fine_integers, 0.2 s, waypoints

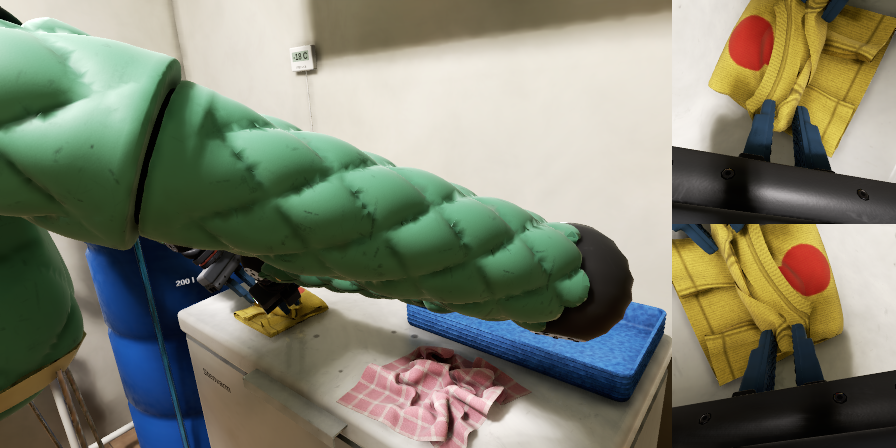R 590 82 46, 47 38 -80, 88 -21 42, 17. L 577 193 46, 47 -39 -80, -88 -21 -42, 18. Base. Camera 54 -635 504, 66 68 -31, 69 -72 -10
58965,8173,4610,22074,19634,9951,1674,57702,19281,4587,-22071,19634,-9960,1834,0,0,0

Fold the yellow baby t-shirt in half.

59361,8111,4669,22079,19612,9936,3074,58022,19343,4743,-22071,19644,-9957,3034,-1,-5,-3
